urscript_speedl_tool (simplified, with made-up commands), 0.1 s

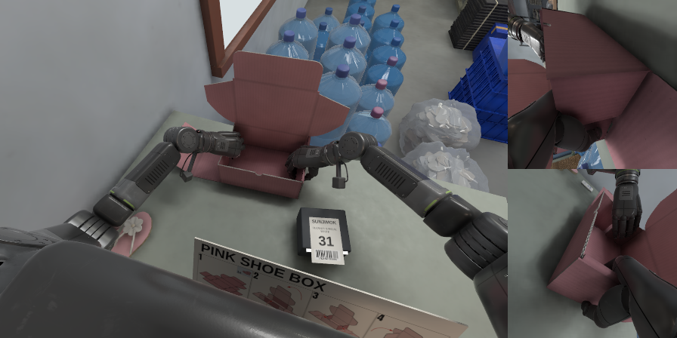R 143 643 402, -3 100 5, -93 -5 36, 16, tips 16 31 123, 21 61 123, 4 64 124, -13 69 121, -29 65 109. L -68 632 509, 11 73 68, -98 -5 21, 0, tips 16 -39 124, 22 -52 126, 4 -51 125, -13 -49 123, -27 -49 110. Base. Head 17 56. Camera 667, 0 83 56, 100 0 0

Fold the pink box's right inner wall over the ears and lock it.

right: speedl(in_tool([-0.004, -0.002, -0.013, 0.00, 0.00, 0.00]), a=5)
right: rq_move(254)
right: set_thumb([0.008, 0.057, -0.034])
right: set_index([0.001, -0.033, -0.012])
right: set_middle([0.000, -0.026, -0.014])
right: set_ring([0.000, -0.009, 0.000])
right: set_little([0.000, 0.000, 0.000])
left: speedl(in_tool([0.000, 0.000, 0.000, 0.00, 0.00, 0.00]), a=5)
left: rq_move(255)
left: set_thumb([0.000, 0.000, 0.000])
left: set_index([0.000, 0.000, 0.000])
left: set_middle([0.000, 0.000, 0.000])
left: set_ring([0.000, 0.000, 0.000])
left: set_little([0.000, 0.000, 0.000])
set_base([0.000, 0.000, 0.00])
set_head([0.00, 0.00])
